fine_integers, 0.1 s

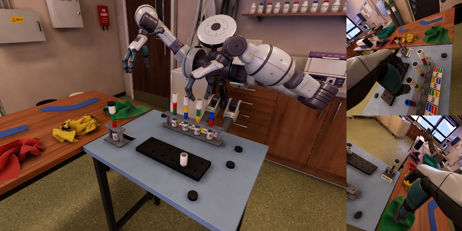R 658 -218 1152, 0 0 -100, 100 0 0, 119, tips 21 -14 152, 30 130 154, 6 130 155. L 660 169 1074, -1 -4 -100, -71 70 -2, 44, tips 21 -25 153, 34 -90 155, 9 -90 155. Camera 1387 544 1374, -73 -52 -45, -59 81 1
65786,-21785,115164,22205,22207,5,11900,2126,-1355,15192,2996,12957,15361,572,13025,15452,66022,16883,107441,11968,-28737,498,4374,2084,-2549,15314,3375,-8951,15508,924,-8974,15455

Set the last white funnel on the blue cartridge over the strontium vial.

65840,-21800,115133,22215,22209,13,11900,2125,-1353,15192,2996,12954,15362,572,13023,15453,69527,17954,108941,11979,-28762,368,4360,2091,-2583,15316,3376,-8896,15506,919,-8943,15454
